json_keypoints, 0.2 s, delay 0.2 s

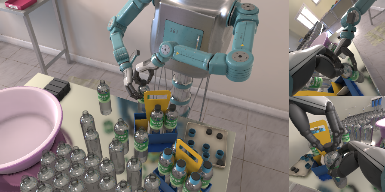R 365 -66 151, -10 82 -57, 99 12 0, 51, tips 15 14 124, 21 80 125, 5 80 125. L 363 -63 220, 1 1 -100, -47 88 0, 20, tips 15 -29 124, 22 -64 126, 4 -64 125. Base. Camera 1123 385 1003, -61 -36 -71, -52 85 2
{"right": {"points": [376.6, -163.5, 219.9, 329.5, -69.9, 151.5, 400.1, -61.3, 151.5], "thumb": [15.0, 14.2, 124.0], "index": [21.2, 80.2, 125.0], "middle": [4.6, 80.2, 125.3]}, "left": {"points": [361.7, -63.8, 339.7, 353.2, -45.3, 219.7, 371.9, -80.4, 219.6], "thumb": [15.0, -28.9, 124.1], "index": [22.0, -63.7, 125.9], "middle": [4.1, -63.8, 125.5]}, "base": [0.0, 0.0, 0.000]}

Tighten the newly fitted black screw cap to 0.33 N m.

{"right": {"points": [377.2, -163.9, 219.7, 337.4, -69.4, 151.4, 393.0, -62.6, 151.3], "thumb": [16.9, 43.0, 117.3], "index": [20.4, 62.6, 122.1], "middle": [4.8, 69.5, 123.3]}, "left": {"points": [363.9, -62.2, 339.6, 366.5, -49.7, 219.6, 362.6, -74.5, 219.5], "thumb": [17.5, -55.4, 114.3], "index": [20.0, -43.5, 118.2], "middle": [4.7, -54.6, 121.2]}, "base": [-0.1, 0.1, 0.000]}
